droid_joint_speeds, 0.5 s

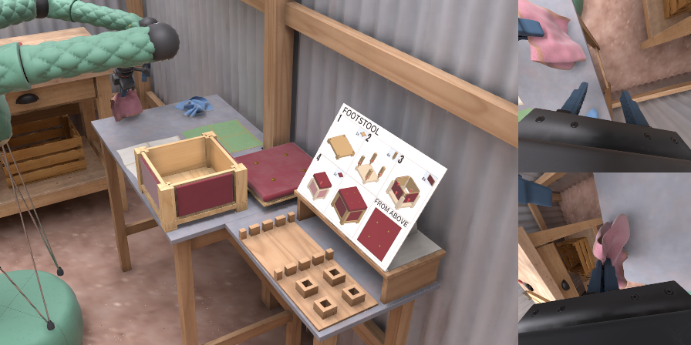R joints 96 13 -115 106 87 -38 92, 636 225 120, 0 46 -89, 2 -89 -46, 3. L joints 80 52 -89 99 -91 90 17, 766 307 138, -17 0 -99, 50 86 -9, 60. Torso joints 724. Base. Camera 43 -1941 1103, 42 74 -53, 87 -49 1

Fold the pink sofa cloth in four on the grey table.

[-0.17, 0.15, 0.07, 0.05, -0.23, 0.40, 0.00, 0.96, 0.00, 0.00, 0.00, 0.00, 0.00, 0.00, 0.00, 0.46, -0.002, 0.000, 0.000, 0.000]
